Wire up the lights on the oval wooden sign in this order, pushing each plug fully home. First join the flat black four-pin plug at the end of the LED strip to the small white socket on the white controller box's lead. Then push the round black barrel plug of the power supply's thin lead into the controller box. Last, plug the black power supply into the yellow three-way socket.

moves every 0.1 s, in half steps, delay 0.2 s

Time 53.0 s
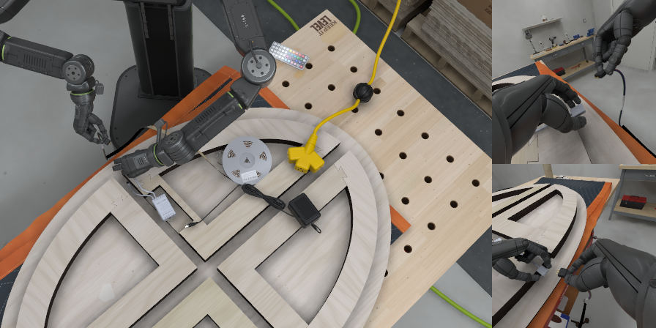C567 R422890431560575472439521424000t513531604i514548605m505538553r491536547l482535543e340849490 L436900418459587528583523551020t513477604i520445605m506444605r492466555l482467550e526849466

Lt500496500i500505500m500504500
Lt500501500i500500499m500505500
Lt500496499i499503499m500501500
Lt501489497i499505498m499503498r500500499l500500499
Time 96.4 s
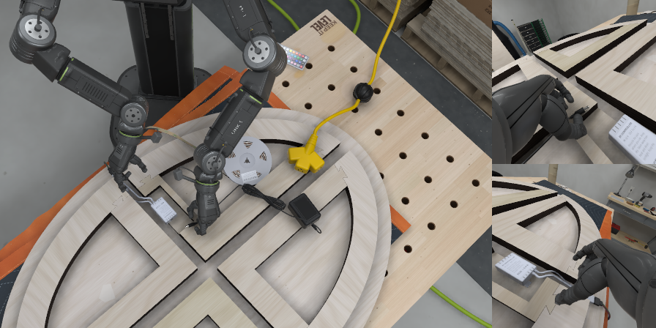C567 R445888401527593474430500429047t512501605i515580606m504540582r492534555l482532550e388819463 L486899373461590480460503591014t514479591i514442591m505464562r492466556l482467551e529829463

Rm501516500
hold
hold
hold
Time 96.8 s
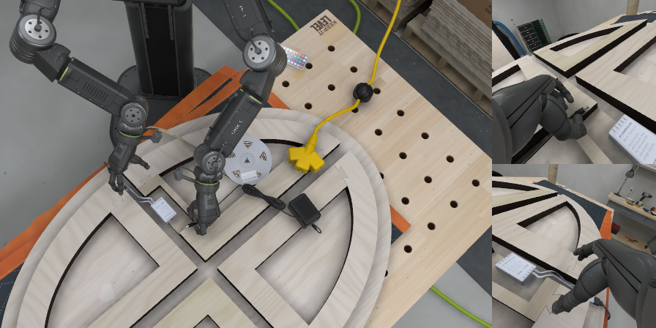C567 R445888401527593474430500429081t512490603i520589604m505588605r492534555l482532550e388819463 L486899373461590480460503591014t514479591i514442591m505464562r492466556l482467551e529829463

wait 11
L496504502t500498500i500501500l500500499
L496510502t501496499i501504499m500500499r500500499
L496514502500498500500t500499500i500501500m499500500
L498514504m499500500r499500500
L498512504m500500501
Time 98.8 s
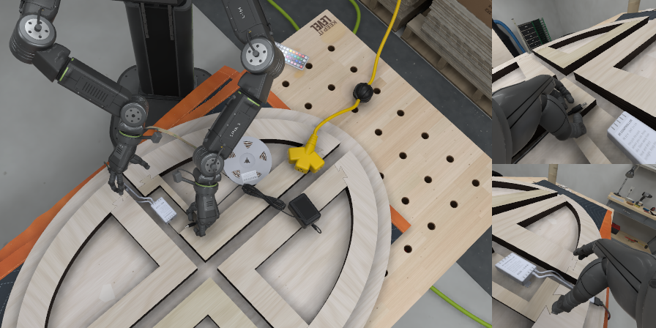C567 R445888401527593474430500429081t512490603i520589604m505590605r492534555l482532550e388819463 L485902373461590480459503591011t514478591i514443591m505464562r491466555l482467550e528832463

hold
hold
hold
hold
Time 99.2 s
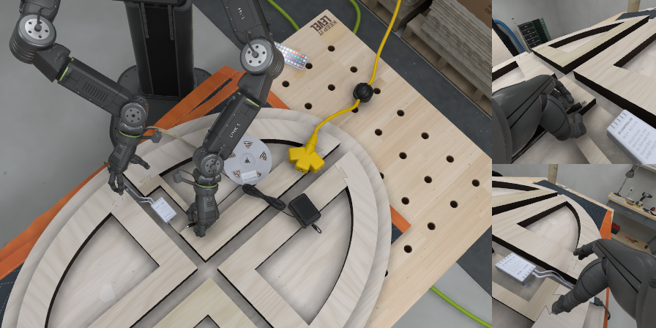C567 R445888401527593474430500429081t512490603i520589604m505590605r492534555l482532550e388819463 L485903373461590480459503591012t514478591i514443591m505464563r492466556l482467550e528832463

hold
Li500500501
hold
hold
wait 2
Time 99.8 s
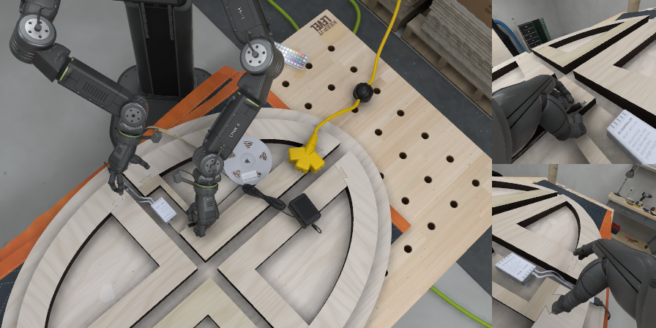C567 R445888401527593474430500429081t512490603i520589604m505590605r492534555l482532550e388819463 L485903373461590480459503591012t514478591i514443591m505464563r492466556l482467550e528832463

hold
hold
hold
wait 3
Li499499500
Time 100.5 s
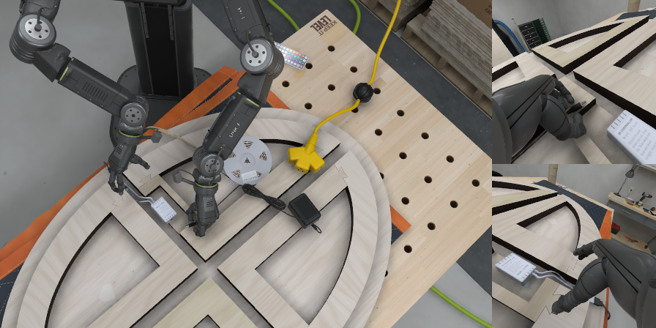C567 R445888401527593474430500429081t512490603i520589604m505590605r492534555l482532550e388819463 L485903373461590480459503591012t514478591i514444592m505464563r492466556l482467550e527832463

hold
hold
hold
hold
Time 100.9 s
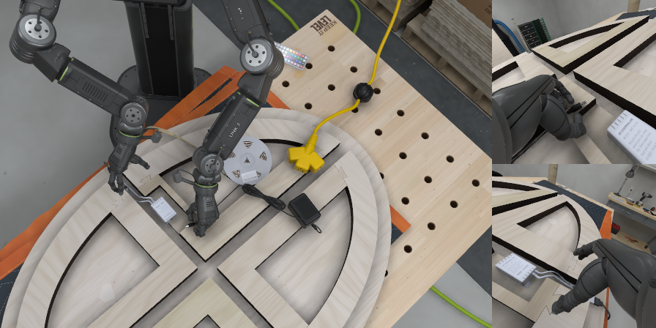C567 R445888401527593474430500429081t512490603i520589604m505590605r492534555l482532550e388819463 L485903373461590480459503591012t514478591i514443591m505464563r492466556l482467550e527832463

hold
hold
hold
Li499499501
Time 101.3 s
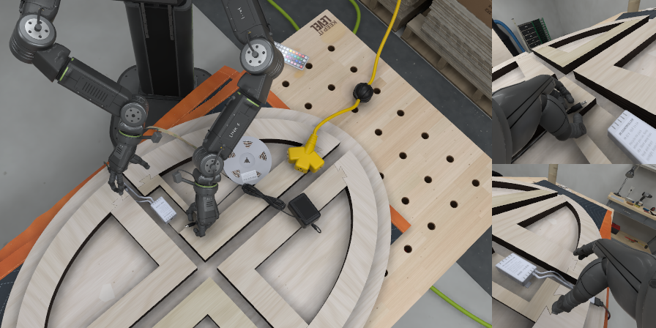C567 R445888401527593474430500429081t512490603i520589604m505590605r492534555l482532550e388819463 L485903373461590480459503591012t514478591i514443591m505464563r492466556l482467550e527832463

hold
hold
L500500502506500502500
L500502502510500504500t500497500i500502501e484496493
Lt501495500i501505500
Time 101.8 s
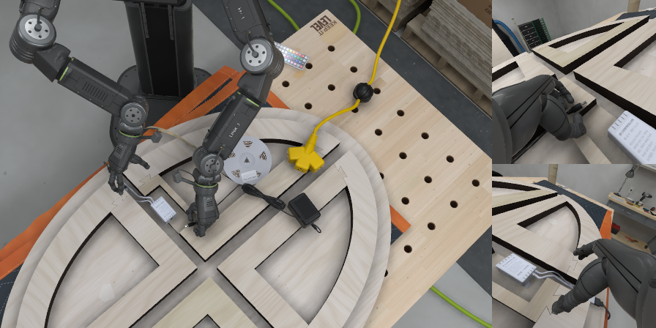C567 R445888401527593474430500429081t512490603i520589604m505590605r492534555l482532550e388819463 L485903373461590480459503591012t514478591i514443592m505464563r492466556l482467550e528832463

hold
Lt500497500i500505500
Lt500503500i500504501
L498500504i500504501
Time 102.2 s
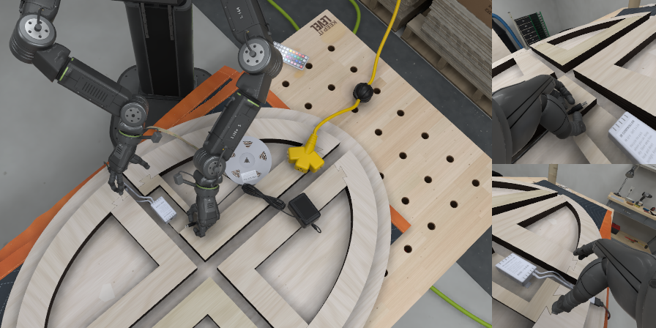C567 R445888401527593474430500429081t512490603i520589604m505590605r492534555l482532550e388819463 L485903373459590483459498591007t515475591i515447591m505464563r492466556l482467550e526831462

Li500504501
Li500504501
Li501505500
Li501505500
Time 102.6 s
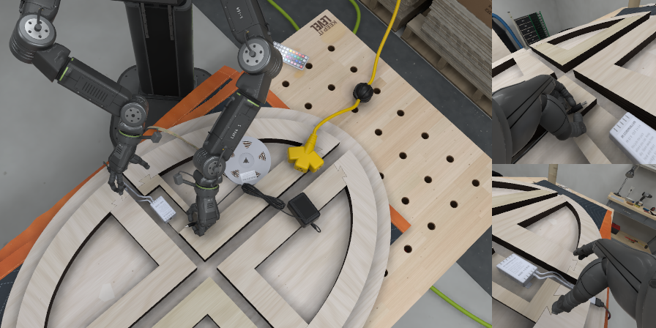C567 R445888401527593474430500429081t512490603i520589604m505590605r492534555l482532550e388819463 L485903373459590483459498591007t515477591i515452591m505464563r492466556l482467550e526831462

Lt500497499i500501499m500500499r500500499
Lt500493498i500503498m500500498r500500498l501500499
Lt501490496i501506496m500500497r500500497l501500498
Lm500500497
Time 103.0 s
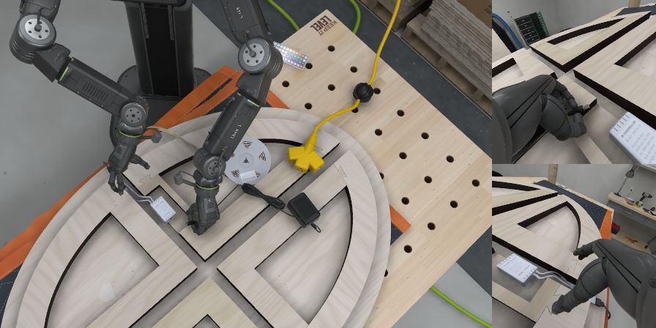C567 R445888401527593474430500429081t512490603i520589604m505590605r492534555l482532550e388819463 L485903373459590483459498591005t515478591i516457591m505464563r492466556l482467550e526831462

Lt501491496i502508496m500500497r500500498l501500498
Lt500494498i501505498m500500497r500500498l501500498
Lt500497499i501503499r500500498
Lm500500497r500500498l500500498
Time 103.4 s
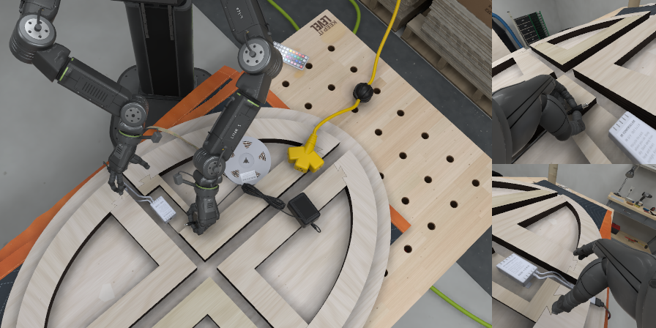C567 R445888401527593474430500429081t512490603i520589604m505590605r492534555l482532550e388819463 L485903373459590483459498591001t515474590i516457590m505463559r492466553l483467548e526831462

Lr500500498
Lt500496498i500504498m500500498
Lt500495498i500505498m500499498r500499498l500499499
Lt500497498i500504498
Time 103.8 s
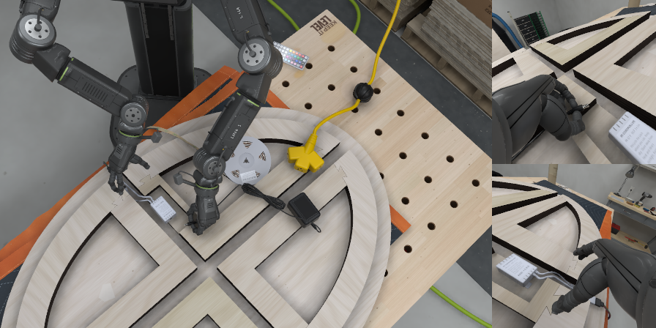C567 R445888401527593474430500429081t512490603i520589604m505590605r492534555l482532550e388819463 L485903373459590483459498591002t515474591i517456591m505463556r492466551l483467545e526831462

Lt501496498
L498494504t501495498i501505498r499499499l500499499
L498488504m500500499
L498484502t500497498i501504498
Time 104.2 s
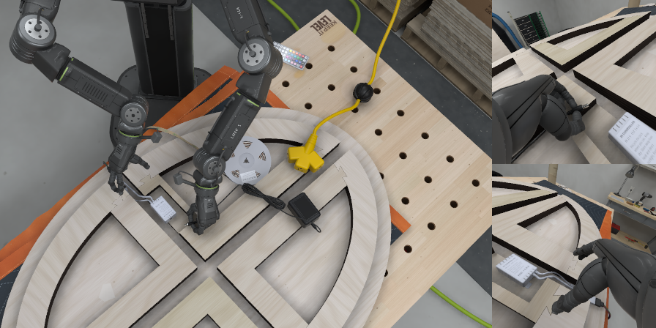C567 R445888401527593474430500429081t512490603i520589604m505590605r492534555l482532550e388819463 L485903373459590483459498591002t515474591i516456591m505462554r492465549l482466544e526831462

L498482504m500500501
L498482504
L498484504t500497499
L500488504
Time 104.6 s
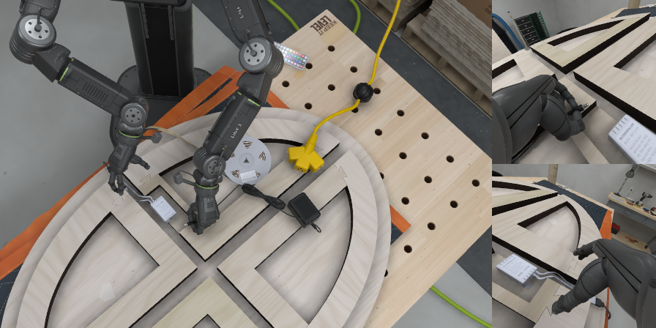C567 R445888401527593474430500429081t512490603i520589604m505590605r492534555l482532550e388819463 L485901373459590483459498591002t515474590i516456592m505462553r491465548l482465544e527830463

hold
hold
hold
hold
